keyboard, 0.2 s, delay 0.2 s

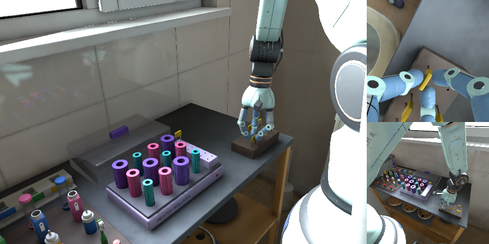R 191 445 758, -8 99 -14, -72 4 69, 12, tips 0 -15 146, 12 7 146, -12 7 146. Base. Camera 1272, -2 46 89, 100 5 0

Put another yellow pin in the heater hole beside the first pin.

> x7 thumb 0 -4 0 index -4 -2 0 middle -1 1 -1
